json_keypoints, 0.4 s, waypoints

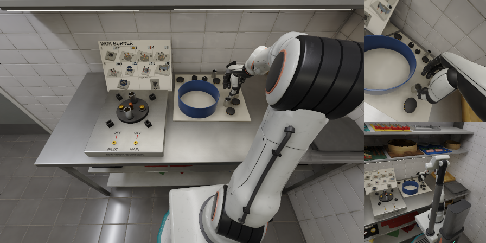R 649 -171 124, -1 2 -100, 100 -1 -1, 52, tips 21 30 177, 33 103 178, 9 103 178, -14 57 93, -31 56 84. Base. Camera 16 148 711, 60 -6 -80, -10 -100 0
{"arm": {"points": [650.6, -173.7, 243.7, 613.7, -170.6, 124.1, 685.3, -171.5, 123.4], "thumb": [21.1, 29.8, 176.9], "index": [33.4, 102.6, 178.3], "middle": [9.3, 102.8, 178.3], "ring": [-14.4, 57.4, 93.4], "little": [-30.7, 55.6, 84.3]}, "base": [0.0, 0.0, 0.000]}

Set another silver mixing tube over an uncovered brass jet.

{"arm": {"points": [649.3, -181.1, 208.7, 613.2, -180.3, 88.9, 684.5, -180.0, 88.6], "thumb": [21.8, 29.6, 176.9], "ring": [-14.4, 57.8, 93.1], "little": [-30.0, 55.9, 83.7]}, "base": [0.0, 0.2, 0.000]}
